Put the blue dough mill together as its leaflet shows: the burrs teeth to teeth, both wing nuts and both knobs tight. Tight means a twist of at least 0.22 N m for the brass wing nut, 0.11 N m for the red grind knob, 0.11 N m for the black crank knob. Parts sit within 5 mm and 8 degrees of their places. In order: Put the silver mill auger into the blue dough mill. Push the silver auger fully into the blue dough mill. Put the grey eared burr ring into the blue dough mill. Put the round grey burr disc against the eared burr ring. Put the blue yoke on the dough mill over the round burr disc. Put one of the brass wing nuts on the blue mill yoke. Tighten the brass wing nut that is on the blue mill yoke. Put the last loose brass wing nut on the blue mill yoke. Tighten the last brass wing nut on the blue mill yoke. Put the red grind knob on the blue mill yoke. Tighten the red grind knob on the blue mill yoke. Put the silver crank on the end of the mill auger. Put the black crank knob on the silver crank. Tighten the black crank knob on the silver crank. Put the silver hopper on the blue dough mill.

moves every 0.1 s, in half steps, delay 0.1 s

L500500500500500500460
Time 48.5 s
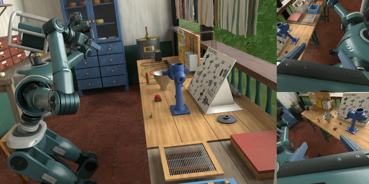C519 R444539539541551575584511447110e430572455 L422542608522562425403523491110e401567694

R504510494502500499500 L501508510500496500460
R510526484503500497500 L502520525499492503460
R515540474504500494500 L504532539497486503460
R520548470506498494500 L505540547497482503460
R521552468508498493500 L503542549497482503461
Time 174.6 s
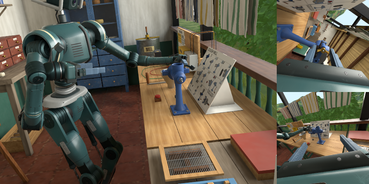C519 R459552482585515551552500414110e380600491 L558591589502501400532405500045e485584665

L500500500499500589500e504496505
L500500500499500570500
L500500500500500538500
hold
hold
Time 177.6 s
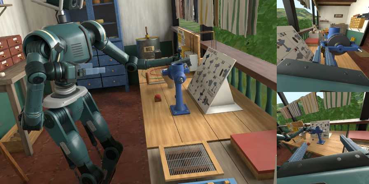C519 R459552482585515551552500414110e381600491 L558591589502500400405531498013e483590659

L498504501503500392500
L498504501502502390500
L498504501504502389500
L498504501503500413500
L498504501502500455500
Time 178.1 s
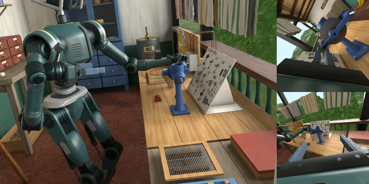C519 R459552482585515551552500414110e381600491 L558591589502501400477597500013e483591655

hold
hold
L498504501501502502532
hold
hold
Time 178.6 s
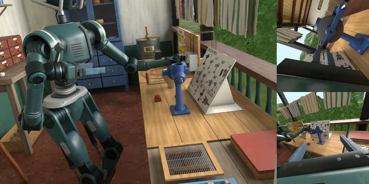C519 R459552482585515551552500414110e381600491 L558591589502501400483598501019e483591655

hold
hold
L502498499
L502498499501498508500
L500500500500498546500
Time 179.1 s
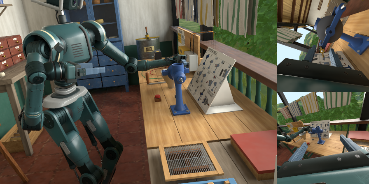C519 R459552482585515551552500414110e381600491 L558591589502501400482598501045e483591655

L500500500499500589500
L500500500498500610500
L500498500498498616500
L500500500499498616500
L501500502498500616500e502494508
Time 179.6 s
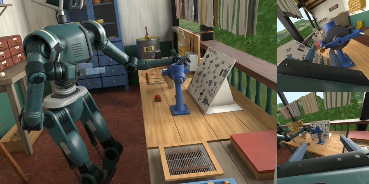C519 R459552482585515551552500414110e381600491 L558591589502501400415553499045e483591658

L501500502498500616500
L500500500498500618500
L500498500499498616500
L500500500499498616500
L500500500498498616500
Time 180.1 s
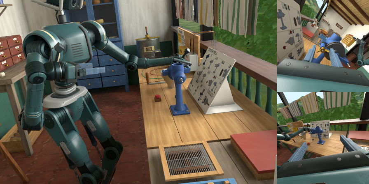C519 R459552482585515551552500414110e381600491 L558591589502502400411454497045e484589661

L500500500498500618500
L500500500498500618500
L500500500498498616500e502494508
L500500500499498616500
L500500500498500616500
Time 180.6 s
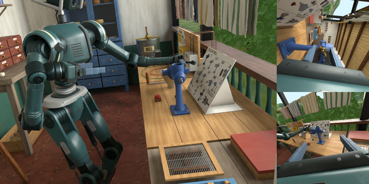C519 R459552482585515551552500415110e380600491 L558591589502501400506400499045e485586664

L500500500498500616500
L501500502499498616500
L501498502499500616500
L500500500498500618500
L500500500498500618500
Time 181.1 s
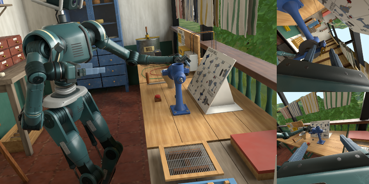C519 R459552482585515551552500414110e380600491 L558591589502501400584446501045e486583667

L500500500499498616500
L500500500499498616500
L500500500498500616500
L502498499498500616500
L500500500498500616500
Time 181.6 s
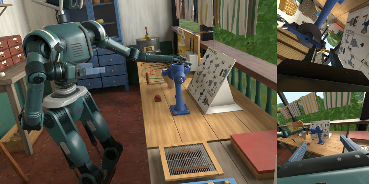C519 R459552482585515551552500414110e380600491 L558591589502501400584555502045e488578671

L500500500498498616500e505490509
L500500500499498609500
L500500500500500571500
hold
hold
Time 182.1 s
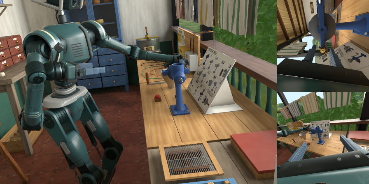C519 R459552482585515551552500414110e381600491 L558591589502502400526597502045e489575673

L500500500500500500461
hold
hold
hold
hold
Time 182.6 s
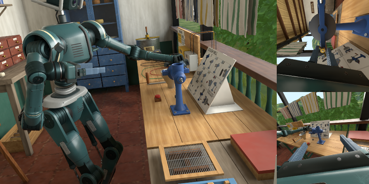C519 R459552482585515551552500414110e381600491 L558591589502502400525597502016e489575673

hold
hold
hold
L500500500499500492500
L500500500500500454500
L500500500501500411500
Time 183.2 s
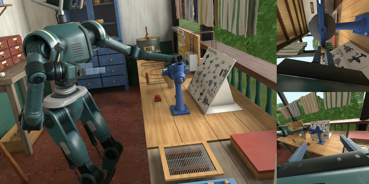C519 R459552482585515551552500414110e381600491 L558591589502501400530595502013e489575673

L500500500502500388500
L500500500502502384500
L500502500502502384500
L500502500502502384500
L500502500502500384500
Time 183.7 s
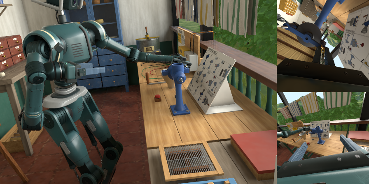C519 R459552482585515551552500414110e381600491 L558591589502501400596527502013e488579670

L500502500502500384500
L500502500502500384500
L500502500502500382500e493518483
L500502500502502384500
L500502500502502384500
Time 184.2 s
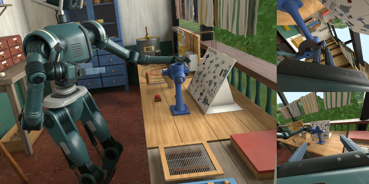C519 R459552482585515551552500415110e381600491 L558591589502501400571430501013e486583667

L500502500502500384500
L500502500502500384500
L500502500502502384500
L500502500502500382500
L500502500502500384500
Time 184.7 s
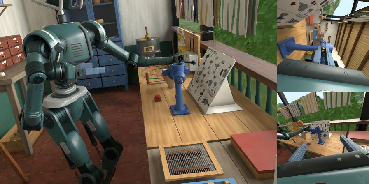C519 R459552482585515551552500414110e380600491 L558591589502501400475403499013e485586664

L500502500502502384500
L500502500502502384500
L500502500502500384500
L498502501502500384500e494514483
L498502501504502381500
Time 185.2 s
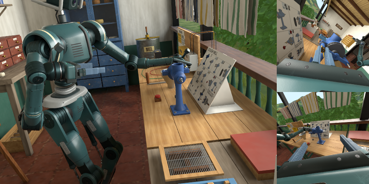C519 R459552482585515551552500414110e380600491 L558591589502501400404472498013e484588660

L498502501504502381500
L498502501502502384500
L498502501502502384500
L498502501502502384500
L498502501502502384500
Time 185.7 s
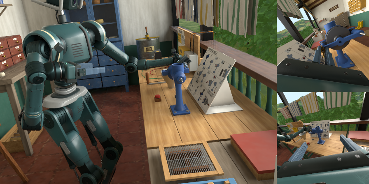C519 R459552482585515551552500414110e381600491 L558591589502501400436577499013e483591656

L498502501503502392500
L498502501503502430500
L498504501503500472500
hold
hold
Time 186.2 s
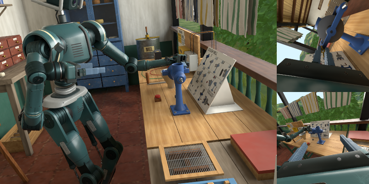C519 R459552482585515551552500414110e381600491 L558591589503501400483599500013e483591655

L498504501503502501532
hold
L500498500500500500500
L500496500
hold
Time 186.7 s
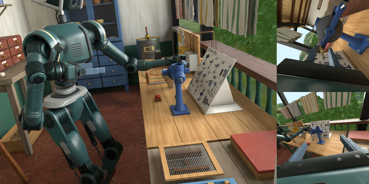C519 R459552482585515551552500415110e381600491 L558591589502501400483598501041e483591655

hold
L500500500501500508500
L500500500500500546500
L500500500499500589500
L500500500498498612500e502498506
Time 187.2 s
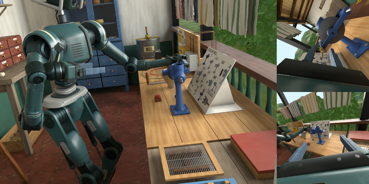C519 R459552482585515551552500414110e381600491 L558591589502502400462593501045e483591656

L500498500498498616500
L500500500498498616500
L501500502498500616500
L500500500498500616500
L500500500498498616500
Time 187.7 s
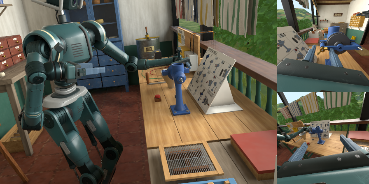C519 R459552482585515551552500414110e380600491 L558591589502501400401515498045e483590658

L500500500500498618500
L500500500500500618500
L502498499498500616500
L500500500498498616500e502496508
L501500502498498616500
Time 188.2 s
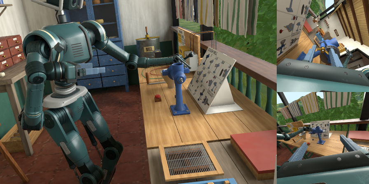C519 R459552482585515551552500414110e380600491 L558591589502501400438422498045e484587662

L500500500498498616500
L500500500498500616500
L500500500500500618500
L500500500500500618500
L500500500498498616500
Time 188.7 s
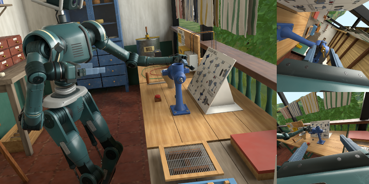C519 R459552482585515551552500414110e381600491 L558591589502502400546411499045e485584666

L500500500498498616500
L500500500498500616500
L501498502498500616500
L500500500499500616500
L500500500499500616500
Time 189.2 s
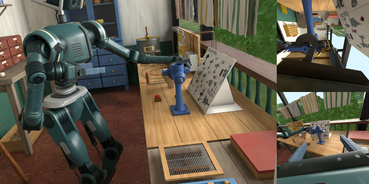C519 R459552482585515551552500414110e380600491 L558591589502501400599485502045e486582668

L500500500498500616500
L501500502498498616500e505490509
L500500500498498616500
L500500500498500616500
L500498500499500609500
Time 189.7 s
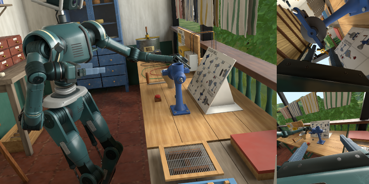C519 R459552482585515551552500414110e381600491 L558591589503501400563578502045e488578671

L500500500500500571500
L500500500
hold
L500500500500500500461
hold
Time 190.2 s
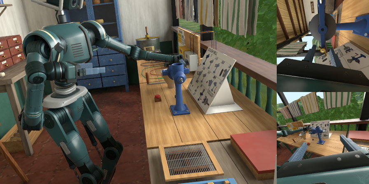C519 R459552482585515551552500414110e381600491 L558591589502502400526597502045e489575673

hold
hold
L500500500
hold
hold
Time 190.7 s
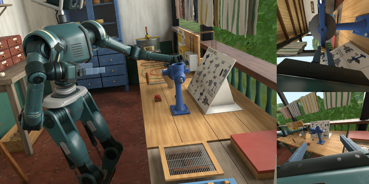C519 R459552482585515551552500414110e381600491 L558591589502501400525597502013e489576673

hold
L500500500499500492500
L500500500502500453500
L500500500501502411500
L500500500502502388500
L500500500502500384500
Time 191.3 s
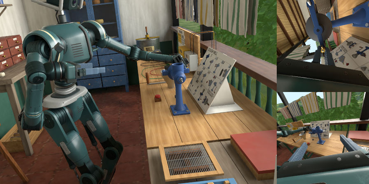C519 R459552482585515551552500414110e381600491 L558591589502501400562578502013e488578671

L500502500502500384500
L500502500502500384500
L500502500502500384500
L500502500502502384500e493520483
L500502500502502384500
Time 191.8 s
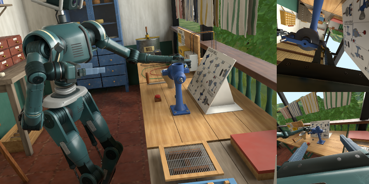C519 R459552482585515551552500414110e381600491 L558591589502501400600496502013e487581669

L500502500502500384500
L500502500502500384500
L500502500502500382500
L500502500502500382500
L500502500502500384500
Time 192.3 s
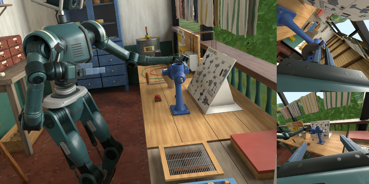C519 R459552482585515551552500414110e381600491 L558591589502501400536407500013e485586665

L500502500502500384500
L500502500502502384500
L500502500502502384500
L500502500502500384500
L500502500502500384500
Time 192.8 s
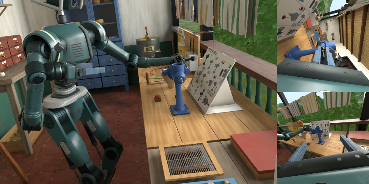C519 R459552482585515551552500414110e381600491 L558591589502501400438422498013e484588662

L500502500502500384500
L498502501502500384500
L498502501502502384500
L498502501502502384500e496508482
L498502501504502383500
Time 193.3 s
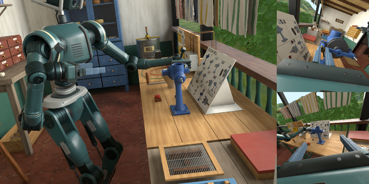C519 R459552482585515551552500414110e381600491 L558591589502501400400503498013e484590659

L498502501502502384500
L498502501502502382500
L498502501502502382500
L498502501502502390500
L498502501503502430500
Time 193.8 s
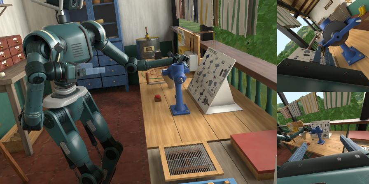C519 R459552482585515551552500414110e381600491 L558591589502501400453588500013e483591656

hold
hold
L498504501502500499500
hold
hold
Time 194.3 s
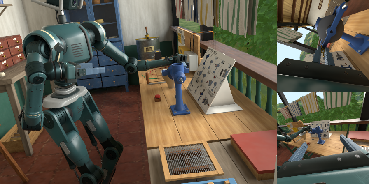C519 R459552482585515551552500414110e381600491 L558591589503501400483599500013e483592655

L498504501501502502532
hold
L498502501
hold
hold
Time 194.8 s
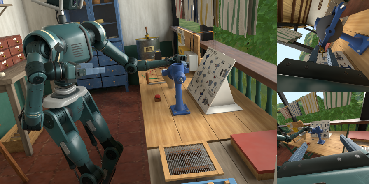C519 R459552482585515551552500415110e381600491 L558592589502501400483598501032e483592655

hold
L500498500501500508500
L500498500500498546500
L500500500499498589500
L500500500498500612500
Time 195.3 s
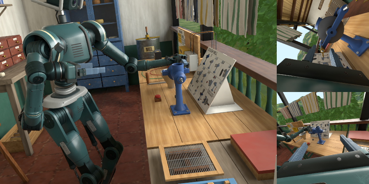C519 R459552482585515551552500414110e381600491 L558591589502501400462592500045e483591656

L503500501498500616500e503494503
L500500500498498616500
L500500500499498616500
L500500500499500616500
L501500502498500616500
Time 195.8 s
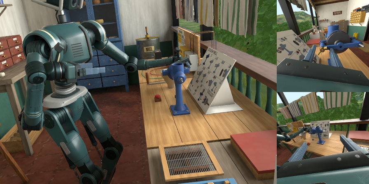C519 R459552482585515551552500414110e381600491 L558591589502502400403524498045e483590658

L500500500498498618500
L500500500498498618500
L500500500498498616500
L500500500498500616500
L500500500499500616500
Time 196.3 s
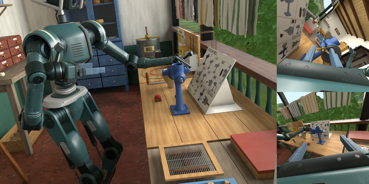C519 R459552482585515551552500414110e380600491 L558591589502501400430428497045e484588662

L500500500499500616500e503494510
L500500500498498616500
L500498500498498618500
L501498502498500616500
L500500500498500616500
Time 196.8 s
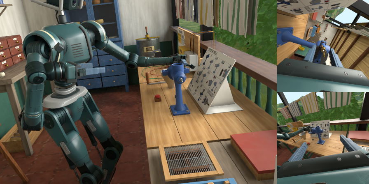C519 R459552482585515551552500414110e381600491 L558591589502501400537407500045e485585665

L500500500499500616500
L500500500499500616500
L501500502498498616500
L500500500498498616500
L500498500498500616500
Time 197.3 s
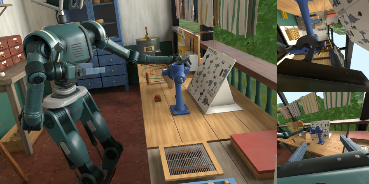C519 R459552482585515551552500414110e381600491 L558591589503501400599485502045e487581669

L500498500498500616500
L500500500500500618500
L500500500499500616500e506488504
L500500500498500616500
L500500500498500610500
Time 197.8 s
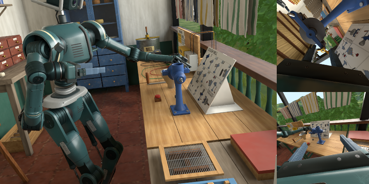C519 R459552482585515551552500415110e381600491 L558591589502502400571571503045e488578671

L500500500500500571500
hold
hold
L502500499500500500461
hold
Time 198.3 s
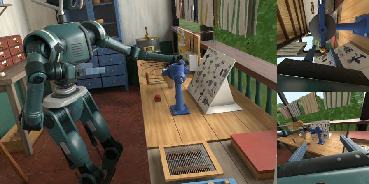C519 R459552482585515551552500414110e380600491 L558591589502502400526597502045e489576672

L500500500
hold
hold
hold
hold
